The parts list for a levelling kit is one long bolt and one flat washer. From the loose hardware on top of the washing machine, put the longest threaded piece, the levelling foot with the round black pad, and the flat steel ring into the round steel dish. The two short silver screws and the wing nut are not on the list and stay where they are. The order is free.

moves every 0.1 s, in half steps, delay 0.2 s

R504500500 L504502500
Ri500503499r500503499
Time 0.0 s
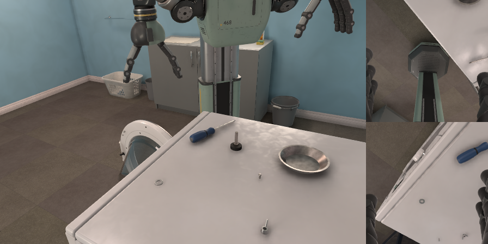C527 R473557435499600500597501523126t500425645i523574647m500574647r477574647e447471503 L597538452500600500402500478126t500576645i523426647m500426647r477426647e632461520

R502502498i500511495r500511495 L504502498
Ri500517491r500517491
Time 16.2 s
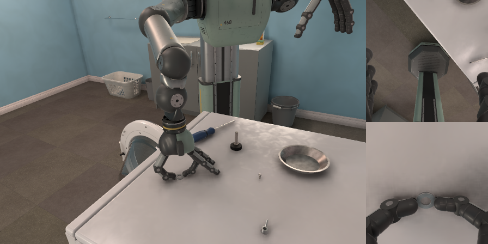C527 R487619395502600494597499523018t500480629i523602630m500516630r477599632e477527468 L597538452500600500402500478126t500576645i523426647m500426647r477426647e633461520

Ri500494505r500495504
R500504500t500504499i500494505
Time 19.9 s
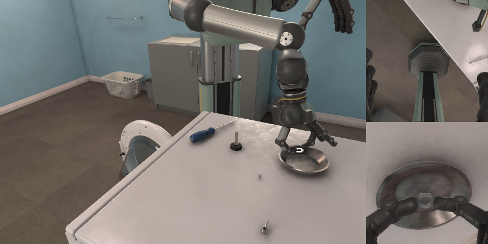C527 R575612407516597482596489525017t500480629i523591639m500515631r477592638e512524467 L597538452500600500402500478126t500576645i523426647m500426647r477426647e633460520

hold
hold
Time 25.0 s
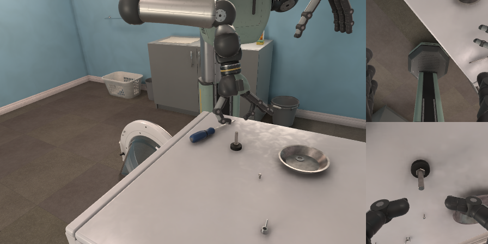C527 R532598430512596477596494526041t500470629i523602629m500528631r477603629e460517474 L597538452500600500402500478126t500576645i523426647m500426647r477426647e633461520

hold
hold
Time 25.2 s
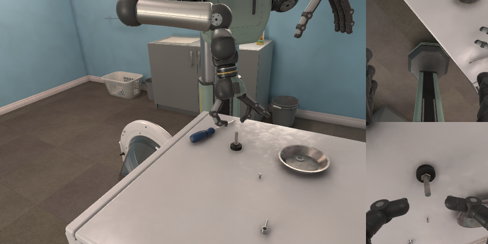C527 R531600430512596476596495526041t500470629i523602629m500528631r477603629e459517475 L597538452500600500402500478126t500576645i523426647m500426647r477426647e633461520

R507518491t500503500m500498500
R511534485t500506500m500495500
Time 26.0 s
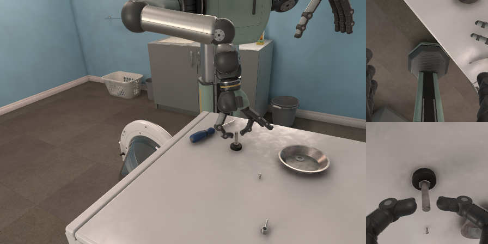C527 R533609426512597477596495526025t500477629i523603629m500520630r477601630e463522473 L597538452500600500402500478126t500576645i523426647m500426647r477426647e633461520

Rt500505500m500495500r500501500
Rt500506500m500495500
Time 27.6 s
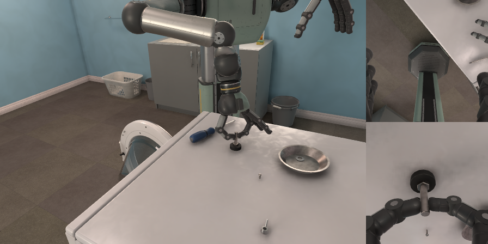C527 R533610426512596476596495526004t500486629i523595635m500508630r477595635e463522473 L597538452500600500402500478126t500576645i523426647m500426647r477426647e633461520

R504454500
R502472500i500494504r500496502
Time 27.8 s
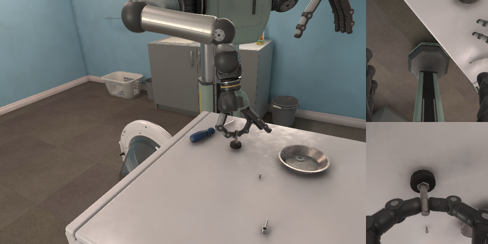C527 R533606426512596476596495526004t500486629i523591638m500508630r477591639e463519473 L597538452500600500402500478126t500576645i523426647m500426647r477426647e633460520

R502492500i500493504r500496503
R502500500i500493504m500492495r500495503
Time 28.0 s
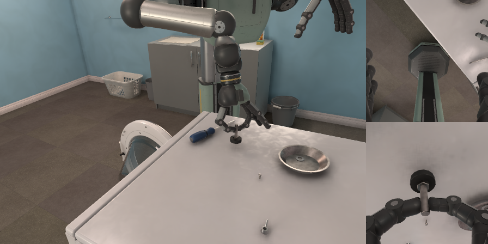C527 R533601426512596476596495526004t500486629i523588640m500508630r477589640e463517473 L597538452500600500402500478126t500576645i523426647m500426647r477426647e633460520

Ri500497502
R508500495i500497501r500501499
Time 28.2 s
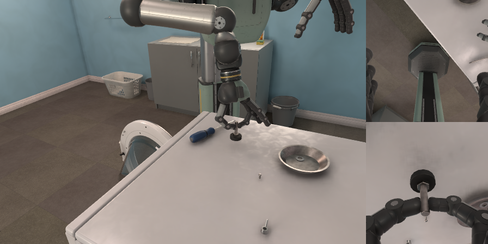C527 R533601426512596476596495526004t500486629i523584643m500508630r477587641e463517473 L597538452500600500402500478126t500576645i523426647m500426647r477426647e633460520

R527494482r500500499
R552486466i500499500r500499500
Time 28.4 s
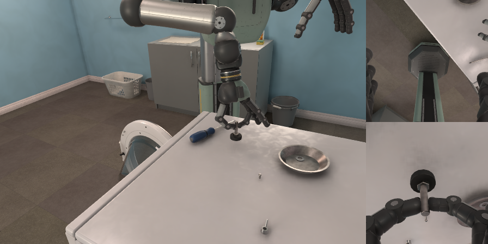C527 R533601426512596476596495526004t500486629i523582644m500508630r477583643e463517473 L597538452500600500402500478126t500576645i523426647m500426647r477426647e633460520

R575488451i500498501r500497502
R586494442r500495502
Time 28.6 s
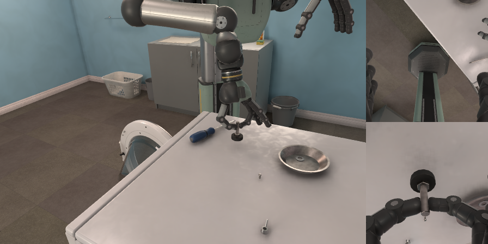C527 R536600423512596477596494526004t500486629i523579644m500508630r477584642e469517471 L596538452500600500402500478126t500576645i523426647m500426647r477426647e633460520

R590498440
R590500440r500498500
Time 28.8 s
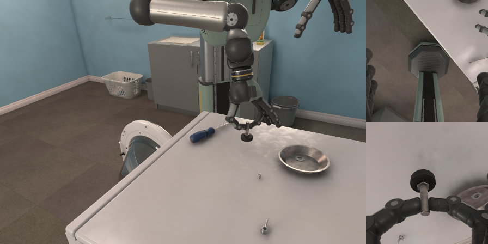C527 R545599418512597477596495526004t500486629i523579645m500508630r477583643e479516468 L597538452500600500402500478126t500576645i523426647m500426647r477426647e633460520

R588502442498498500500r500498501
R581504447
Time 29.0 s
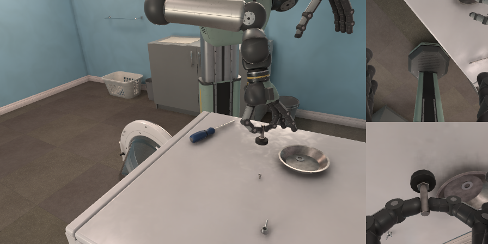C527 R554599411512597477596495526004t500486629i523578645m500508630r477579645e492517466 L597538451500600500402500478126t500576645i523426647m500426647r477426647e633460520

R571508451
R555514460
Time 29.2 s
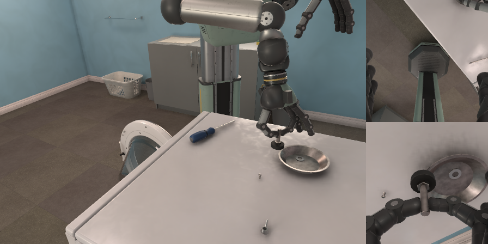C527 R563599404512597477596495527004t500486629i523578645m500508630r477579645e504517466 L597538451500600500402500478126t500576645i523426647m500426647r477426647e633460520

R544518469
R529518480
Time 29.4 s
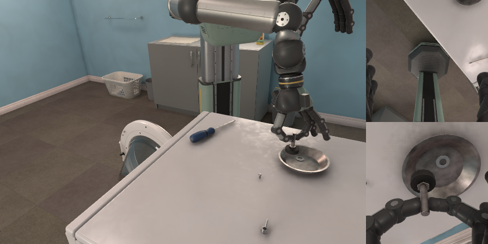C527 R570600400512597477596495527004t500486629i523578645m500508630r477578645e516519467 L597538452500600500402500478126t500576645i523426647m500426647r477426647e633460520

R515512489
hold
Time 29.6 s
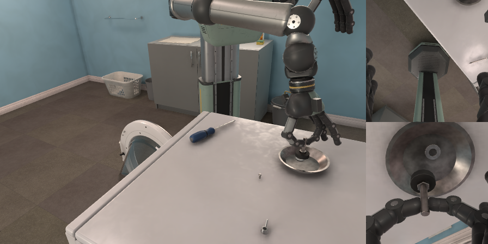C527 R574602397512597477596495527004t500486629i523578645m500508630r477578645e523520469 L597538452500600500402500478126t500576645i523426647m500426647r477426647e633460520

hold
hold
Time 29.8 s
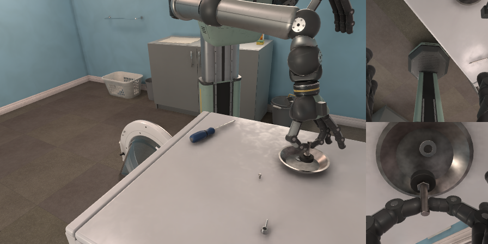C527 R575603396512597477596495527004t500486629i523578645m500508630r477577645e524521469 L597538452500600500402500478126t500576645i523426647m500426647r477426647e633460520

hold
R502506500
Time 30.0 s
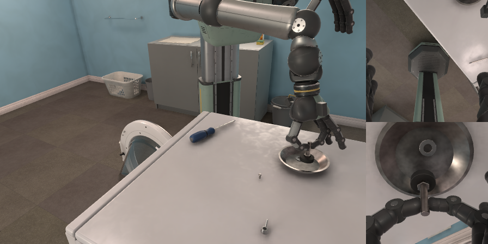C527 R575603396512597477596495527004t500486629i523578645m500508630r477577645e524521469 L597538452500600500402500478126t500576645i523426647m500426647r477426647e633460520

R502510500500502498500
R502512500
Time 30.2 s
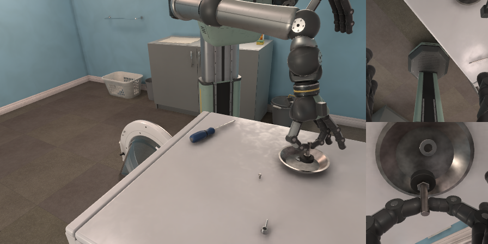C527 R575603396512596476596495527004t500486629i523578645m500508630r477577645e524521469 L597538452500600500402500478126t500576645i523426647m500426647r477426647e633460520

R502512500
R502512500
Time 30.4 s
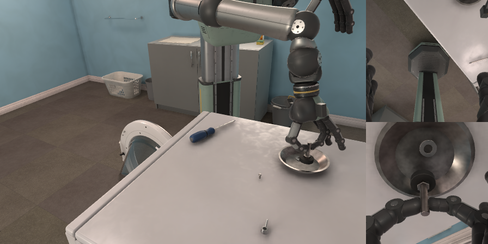C527 R575604396513596476596494526004t500486629i523578645m500508630r477577645e523522469 L597538452500600500402500478126t500576645i523426647m500426647r477426647e633460520

R502512500
R504512500
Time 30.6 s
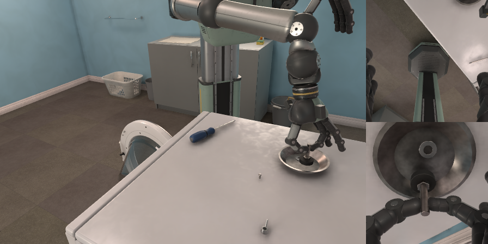C527 R575606396513596476596494526004t500486629i523578645m500508630r477577645e523523469 L597538452500600500402500478126t500576645i523426647m500426647r477426647e633460520

R504512500
R502510500
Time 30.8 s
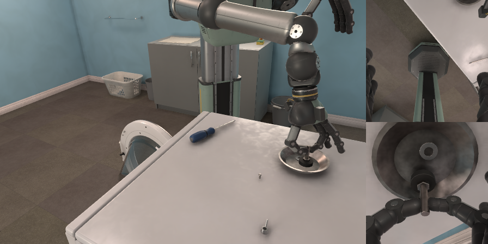C527 R575607396513596476596494526004t500486629i523578645m500508630r477577645e523523469 L597538452500600500402500478126t500576645i523426647m500426647r477426647e633460520

R502510500
R502512500
